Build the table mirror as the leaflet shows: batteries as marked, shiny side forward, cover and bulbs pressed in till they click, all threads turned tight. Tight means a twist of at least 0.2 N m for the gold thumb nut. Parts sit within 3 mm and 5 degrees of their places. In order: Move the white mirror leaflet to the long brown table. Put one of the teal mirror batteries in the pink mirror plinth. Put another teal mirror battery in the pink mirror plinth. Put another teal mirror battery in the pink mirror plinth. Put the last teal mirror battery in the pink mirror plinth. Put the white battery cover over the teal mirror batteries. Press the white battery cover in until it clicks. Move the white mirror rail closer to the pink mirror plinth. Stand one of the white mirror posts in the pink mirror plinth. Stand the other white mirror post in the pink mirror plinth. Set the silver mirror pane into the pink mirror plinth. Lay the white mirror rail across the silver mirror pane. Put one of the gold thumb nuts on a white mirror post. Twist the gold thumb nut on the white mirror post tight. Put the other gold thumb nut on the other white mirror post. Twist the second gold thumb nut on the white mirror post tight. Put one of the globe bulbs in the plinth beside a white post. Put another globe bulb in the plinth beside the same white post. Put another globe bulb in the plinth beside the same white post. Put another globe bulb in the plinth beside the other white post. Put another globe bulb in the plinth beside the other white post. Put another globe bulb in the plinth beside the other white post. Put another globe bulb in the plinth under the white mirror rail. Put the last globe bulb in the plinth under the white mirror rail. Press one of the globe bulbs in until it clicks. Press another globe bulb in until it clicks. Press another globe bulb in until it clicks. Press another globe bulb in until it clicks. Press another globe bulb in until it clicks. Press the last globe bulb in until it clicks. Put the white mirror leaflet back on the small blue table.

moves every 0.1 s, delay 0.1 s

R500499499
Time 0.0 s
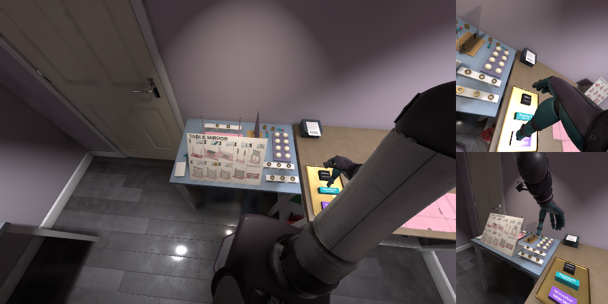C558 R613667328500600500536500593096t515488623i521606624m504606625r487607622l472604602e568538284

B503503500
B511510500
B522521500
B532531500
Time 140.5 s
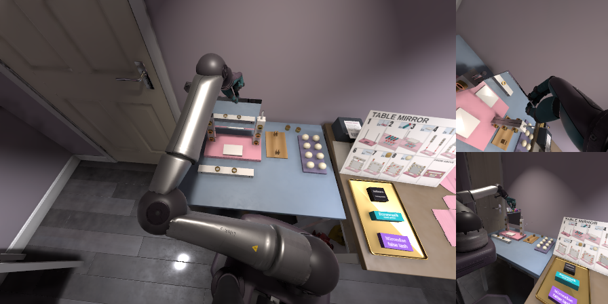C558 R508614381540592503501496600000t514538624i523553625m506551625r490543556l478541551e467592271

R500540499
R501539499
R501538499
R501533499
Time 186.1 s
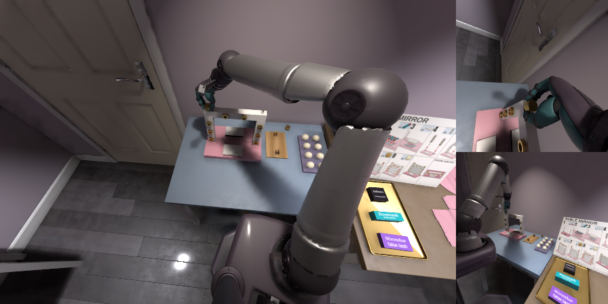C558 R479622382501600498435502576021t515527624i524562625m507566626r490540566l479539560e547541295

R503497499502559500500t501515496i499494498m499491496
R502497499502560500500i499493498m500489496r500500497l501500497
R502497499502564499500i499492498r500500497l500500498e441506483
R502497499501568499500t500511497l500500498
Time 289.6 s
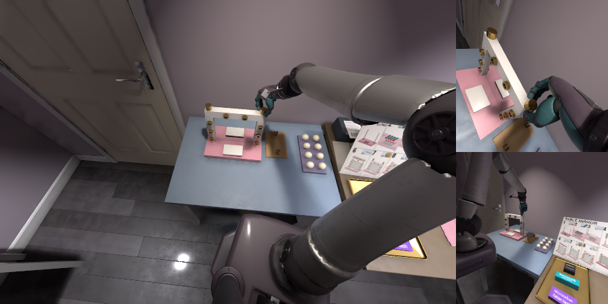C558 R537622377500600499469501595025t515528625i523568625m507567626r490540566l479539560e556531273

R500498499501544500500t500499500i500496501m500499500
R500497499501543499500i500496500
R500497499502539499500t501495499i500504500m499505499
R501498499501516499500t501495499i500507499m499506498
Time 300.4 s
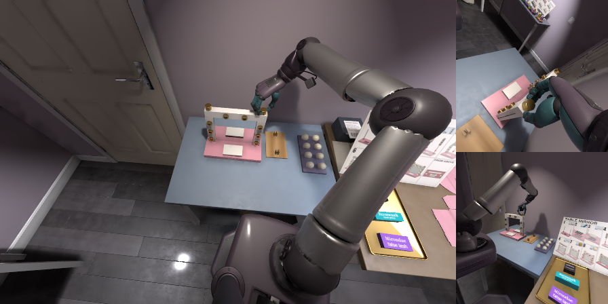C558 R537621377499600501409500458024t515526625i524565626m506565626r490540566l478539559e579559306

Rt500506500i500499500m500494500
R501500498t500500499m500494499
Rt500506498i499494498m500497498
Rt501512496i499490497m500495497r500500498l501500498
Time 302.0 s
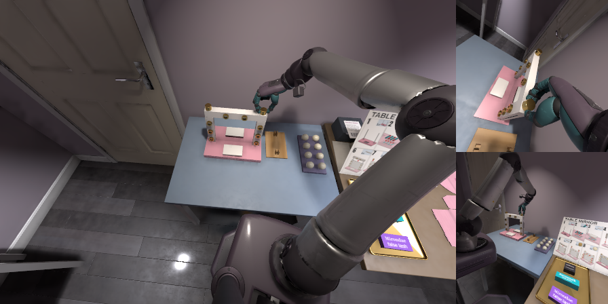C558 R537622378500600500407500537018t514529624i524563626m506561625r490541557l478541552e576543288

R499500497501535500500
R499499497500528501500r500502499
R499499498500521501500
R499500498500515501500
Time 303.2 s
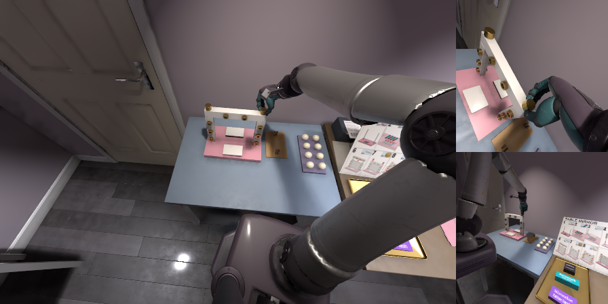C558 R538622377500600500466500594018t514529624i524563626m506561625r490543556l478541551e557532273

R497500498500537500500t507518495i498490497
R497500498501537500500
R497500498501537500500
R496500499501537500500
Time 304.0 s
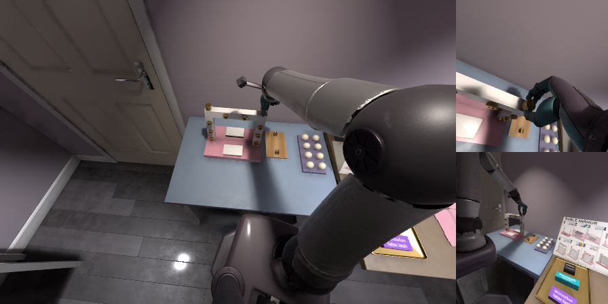C558 R538622377500600499523501597020t514527625i524564626m506562625r490543556l478541551e543531271

R498500499501459500500t501494500i500507500m500508500r500499501l500500501
R499499499501457500500t501494500i500507500m501509500r500498504l500499503
R501498499501457500500t501498500i500504500m501508500
R501498499501453501500m500503500r500499507l501498506
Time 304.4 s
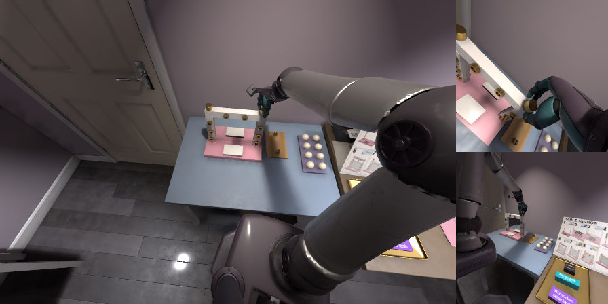C558 R537622377501600499476501597035t515522625i524571626m506571625r490541559l478541553e554531273

R501498500501446502500r500499505l500500504
R501497500501439502500m500498500r500500504l500500503
R501497500500433502500i500498499r500500502l500500502
R500498498500428502500r500500502l501499502
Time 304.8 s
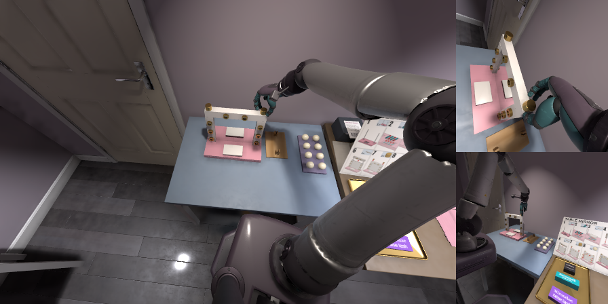C558 R537622378501600500423501563035t515523625i523575626m506571625r490541564l478540558e569537281

R499499496500426502500i501494499l501499502
R500500496499426501500t500505500i501494500m500495500
R501501496499426500500i501495500
R502503496499433499500t500505500i502495500m500495500
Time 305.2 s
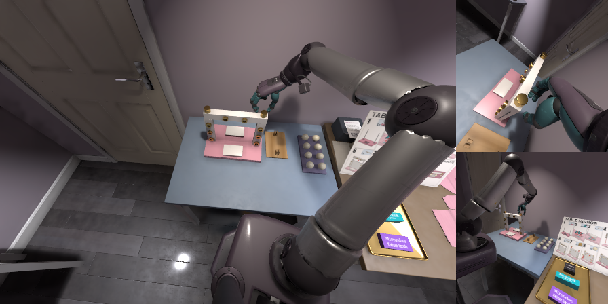C558 R536621378500600501401500485027t515526625i522570625m506567625r490540566l479539559e579552300

R503503496498453499500t500505500i502495500m500495500
Rt500505500i502497501m500495500
Rt500504500i502498501m500495500
Rt500505500i502498501m500495500
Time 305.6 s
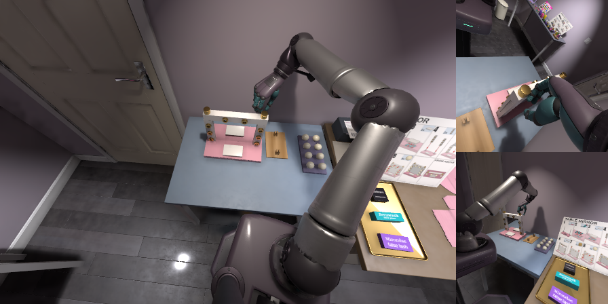C558 R537622378499600500415499448014t515531625i522559624m506561625r490540566l479539559e577561309

Rt500505500i502498501m500495500
Rt500505500i501498501m500495500
Rt499505500i501498501m500494500
Rt499505500i501497501m500494500
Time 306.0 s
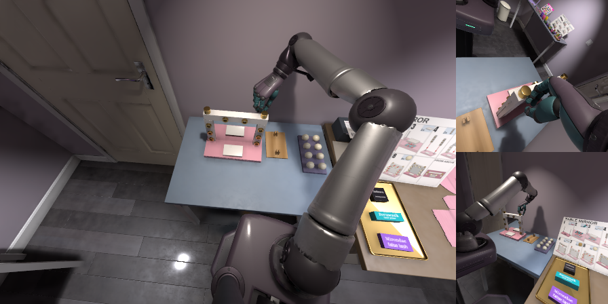C558 R537622378499600500415499447002t515537625i523554625m506555626r490540566l479539559e577561309

Rt500506500i501497501
Rt500504499i501499500m500498499
Rt501510496i500496498m499495497r500500499l500500499
Rt501513495i499495498m499493497r500500497l501500497
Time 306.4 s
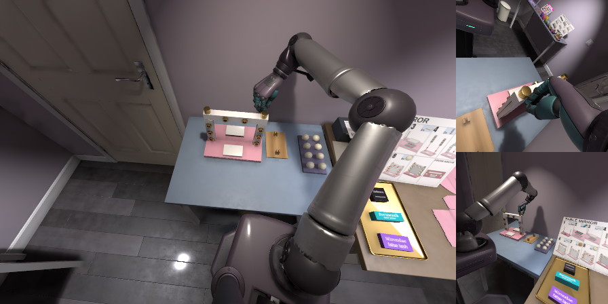C558 R537622378500600500415499447000t515542624i523551625m506551625r490540566l479539559e577561310

Rt501505499i500499500m500497500
Ri500499500m500498500r500500497l501500497
Rr499500497
Rr499501498l500501499
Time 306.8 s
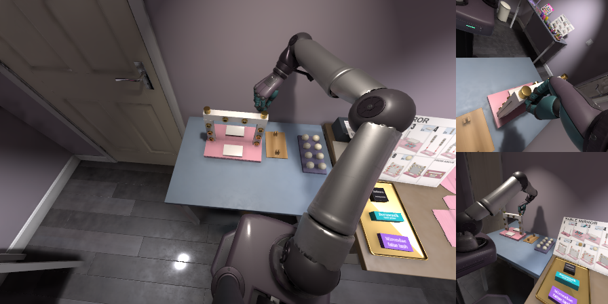C558 R537622378500600500415499447000t515542625i523551625m506550626r490540561l479539555e577561310

hold
Rl500501500
hold
hold
Rr500500501
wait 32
R501500499
R502500501
R502500503
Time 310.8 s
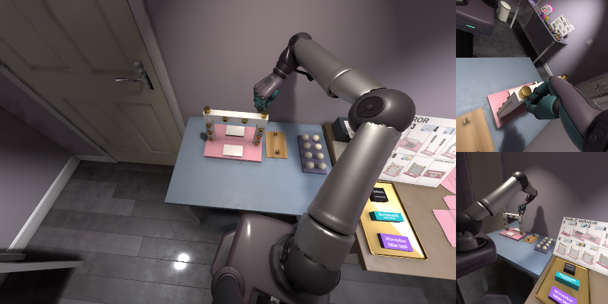C558 R537622378500600500415500447000t515542625i523551625m506550626r490541562l479540555e576562310

R502499504
R502499504
R502499504
R501499504
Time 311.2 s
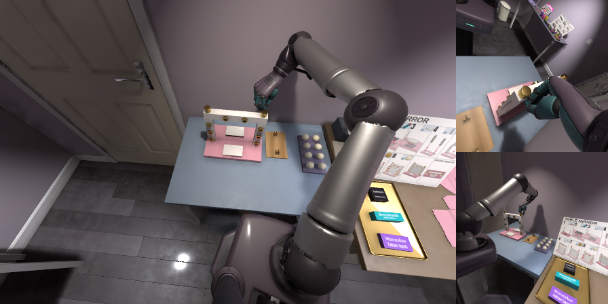C558 R537622380500600500415499447000t515542625i523550625m506550626r490541562l479540555e575563312

R501499504
R501499505
R501499504
R501499504t500504499
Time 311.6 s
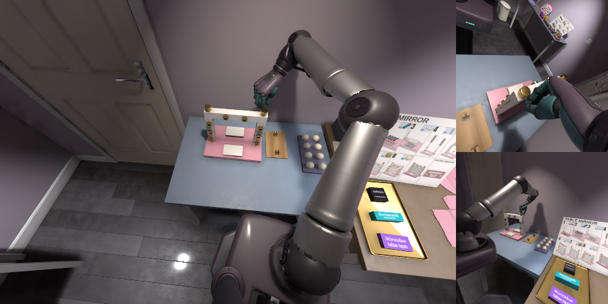C558 R538622383499600500415499447000t515542625i523550625m506550626r490541562l479540555e574566314

R501499504i501500500
R501499505t500504498
R502500504
R502499505l500500501
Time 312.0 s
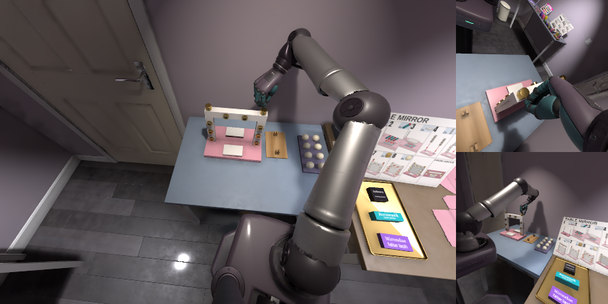C558 R538622385500600499415499447000t515542624i524551625m506550626r490541562l479540555e573568316

R501495505t500504499l500499500
R500488503r500500499l500500499
R500483501500501500500l500500499
R500481498501507500500t500498500i500504501m501504500r500500501l501500501
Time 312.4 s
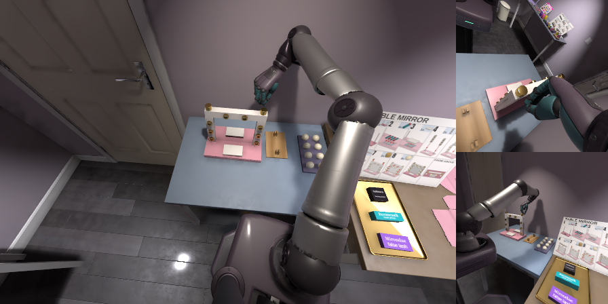C558 R538619387500600499415500447000t515542624i524551625m506550626r490541561l478540555e571569318

R500483495501514500500t500487500i500514501m501515500r500500502l500500502
R501488493500522500500t500481500i502521501m500520500r500499505l500500503
R501493491500527500500t500481500i500515500m500517500r500499503l500500502
R500497491500530500500i499511499m500511500r500500502l500500502
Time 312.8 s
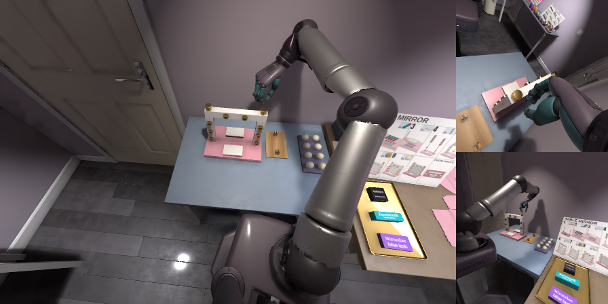C558 R538615386500600500408500462023t515528625i525567626m507566626r490540565l478540558e573564314

R500498491500532500500m500505500r500500501
R500499491500532501500
R500499491501533501500i500501500l501499501
R500499490501532500500
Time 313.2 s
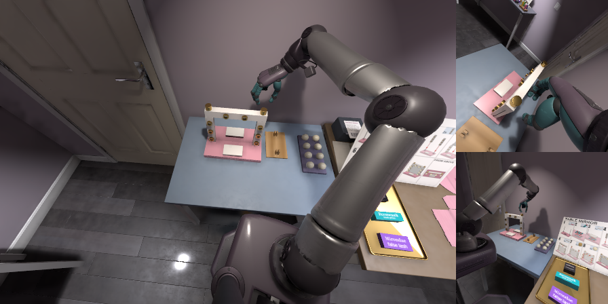C558 R538615383500600499400500501038t515520624i524574625m506573626r490540566l478540559e578552300

R500499490501532500500
R500499490500532500500
R500499491500532500500
R500498491500532500500
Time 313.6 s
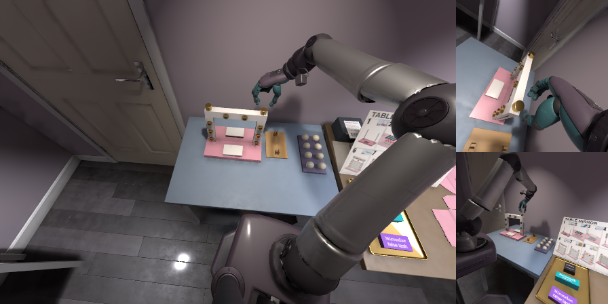C558 R537614380500600499407500538038t515520624i524574626m506573626r490540566l479539560e575543288

R500499491501532500500
R500499491501531500500
R501499491501529500500
R500498494501520500500
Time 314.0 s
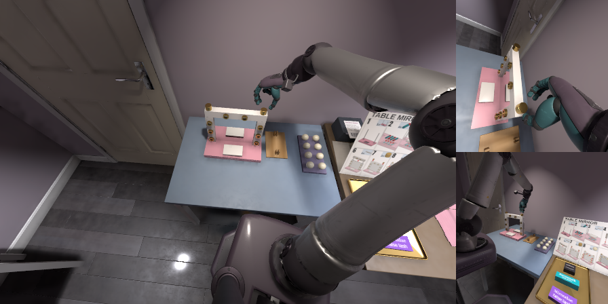C558 R537614378500600500427500568038t515520624i524574626m506573626r490540566l479539560e569536278

R500499496500511500500
R500499498
R501499498500501500500
R501499498
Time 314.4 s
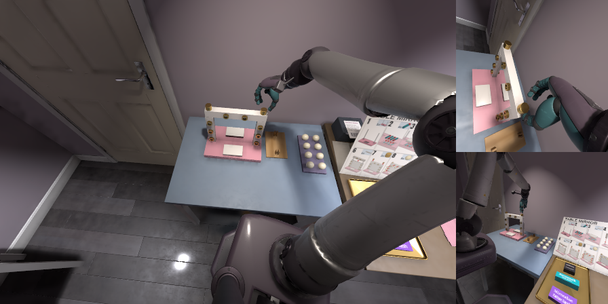C558 R537614377500600500434500575038t515520624i524574626m506573626r490540566l479539560e566534276

hold
R501502499500503500500t500504500i500498500m500498500
R501507499500509500500t501508499i500496499m500496499r500501498l500500498
R500511498500514500500t500503500i500498500m500498500r500501500l500500499
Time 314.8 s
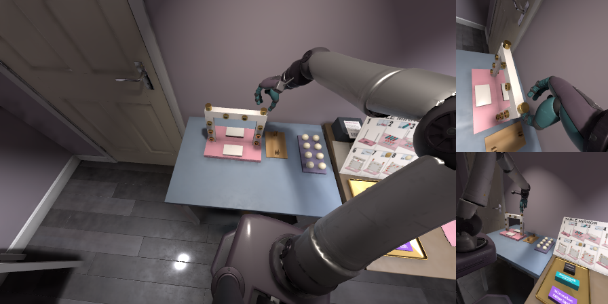C558 R537615377500600500436500577033t515523624i524572625m506572625r490540566l479539559e566534275

R500513497500517500500t500499500m500501500l500500501
R500514497500517500500i500501500m500501500r500500501l500500501
R501514498501518500500m500501500
R501511498501515500500t500499500
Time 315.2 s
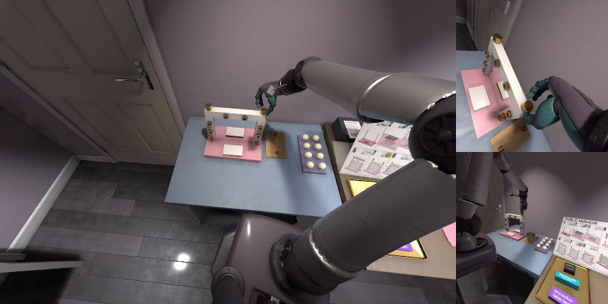C558 R538620377500600500452500588034t515523624i524571625m506572625r490541566l478539560e562533274

R500506498
hold
hold
hold
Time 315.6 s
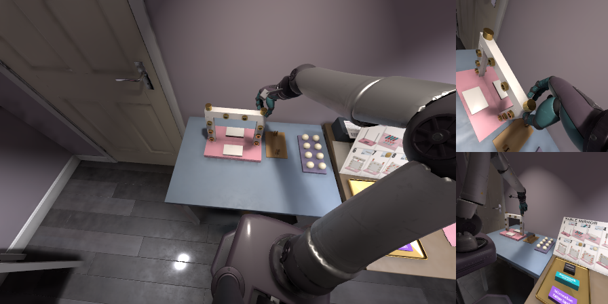C558 R537622377500600500459500591034t515522624i524572625m506572625r490541566l478539560e560532273

R500500499t500505500i500496500m500495500
R500501499
Rm500495500
Rt500504500i500496500m500495500
Rt500499500i500496500m500495500
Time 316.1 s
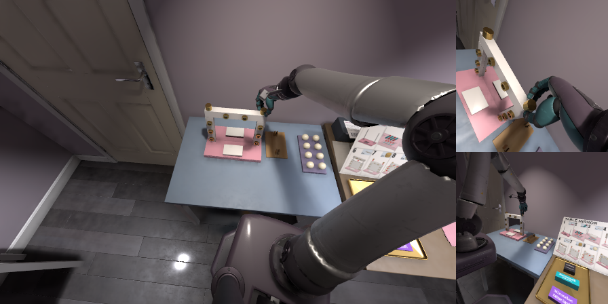C558 R537622377500600500459500591025t515527624i524567625m506566625r490541566l478539560e560532274

R501500499500501500500i500496500m500495500
R501500499500504500500i500496500m500500499
R501500499500508500500i500496500m500501499
R500500498500513500500t500506499i500499500m500496499
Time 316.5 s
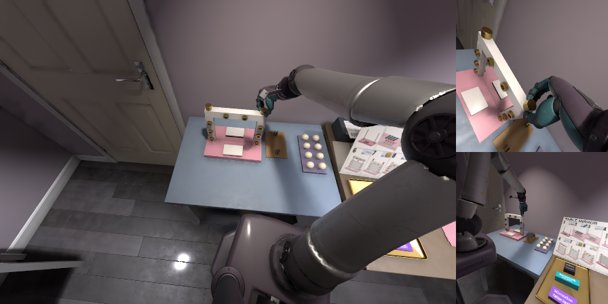C558 R537622377500600500463500593024t515525624i524563625m507565625r490541566l478539560e559532273

R501499498500518500500t501517496i499494498m499490497r500500497l501500498
R501499498500520499500t502518495i498493497m499490497
R501499499500521499500t502519494i498491497m499489495r500500497l501501497
R501499499500520500500t503520494i498491497m500488495r500500497l501500497
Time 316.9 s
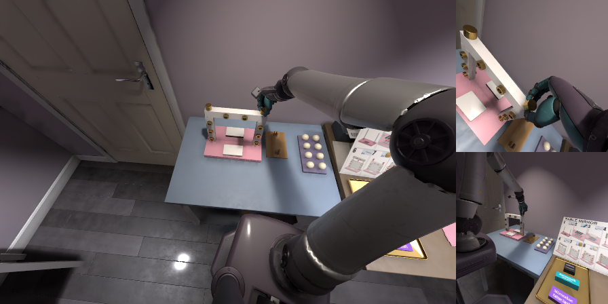C558 R537622377500600500483500599019t515529624i524562625m506563625r490541563l479539557e553531272

R501498499500519500500r500500497
R501498499501518500500t503520493r500500497l500500498
R501499498501517500500t503521493i499490497r500500497l500500498
R501499498500515500500m499488495l500500498
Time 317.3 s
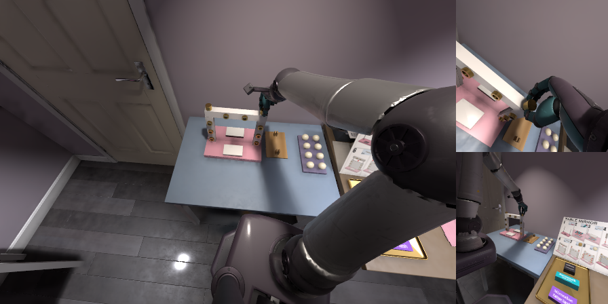C558 R537622377500600500504500600018t515529624i524562625m506563625r490540560l479539554e548530270

R501499499500513500500t502522493m499487495r500501497l500501498
Rt502522492m499487494l500501498
Ri497489496
R501499499500502500500t503523492r499501499l500501499
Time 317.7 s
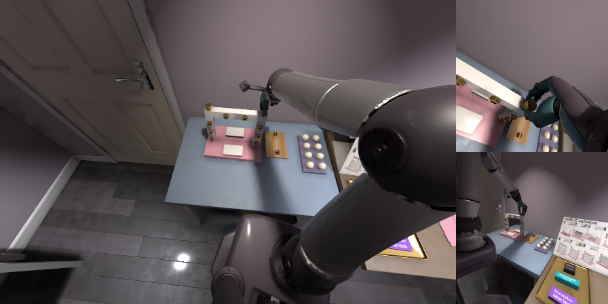C558 R538622377500600500515500599018t515529624i524562625m506563625r490541557l479540552e545530271

hold
Rt503524491m500486494l500501499
Rt503528489i498487495m500485493r500501499
hold
Rr500501499
R501498498500503500500
